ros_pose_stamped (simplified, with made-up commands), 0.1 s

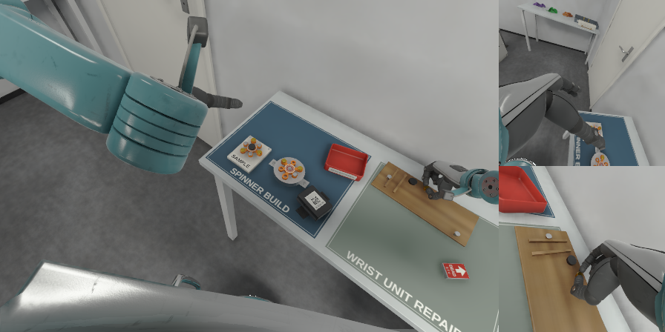R 527 -422 15, 0 0 -100, 100 4 0, 3, tips 18 32 107, 19 56 108, 7 44 67. L 420 143 336, 72 -36 -59, -23 -93 29, 96, tips 15 12 123, 21 -106 124, 4 -106 125. Base. Camera 114 12 626, 54 10 -83, 18 -98 0
right_pose: {position: {x: 0.5266, y: -0.4216, z: 0.0149}, orientation: {x: -0.692, y: -0.722, z: 0.000, w: 0.001}}
right_gripper: {position: 0.0030}
right_thumb: {thumb_x: 0.0179, thumb_y: 0.0320, thumb_z: 0.1066}
right_index: {index_x: 0.0189, index_y: 0.0563, index_z: 0.1085}
right_middle: {middle_x: 0.0067, middle_y: 0.0436, middle_z: 0.0669}
left_pose: {position: {x: 0.4199, y: 0.1430, z: 0.3360}, orientation: {x: 0.890, y: -0.045, z: 0.416, w: 0.182}}
left_gripper: {position: 0.0960}
left_thumb: {thumb_x: 0.0152, thumb_y: 0.0119, thumb_z: 0.1231}
left_index: {index_x: 0.0212, index_y: -0.1056, index_z: 0.1242}
left_middle: {middle_x: 0.0041, middle_y: -0.1062, middle_z: 0.1253}
base: {forward: 0.0000, left: 0.0000, turn_left: 0.000}

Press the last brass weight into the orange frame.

right_pose: {position: {x: 0.5263, y: -0.4109, z: 0.0375}, orientation: {x: -0.691, y: -0.722, z: 0.000, w: 0.001}}
right_gripper: {position: 0.0000}
right_thumb: {thumb_x: 0.0174, thumb_y: 0.0329, thumb_z: 0.1056}
right_index: {index_x: 0.0194, index_y: 0.0523, index_z: 0.1062}
right_middle: {middle_x: 0.0067, middle_y: 0.0436, middle_z: 0.0668}
left_pose: {position: {x: 0.4199, y: 0.1430, z: 0.3363}, orientation: {x: 0.890, y: -0.045, z: 0.416, w: 0.182}}
base: {forward: -0.0001, left: -0.0001, turn_left: 0.000}
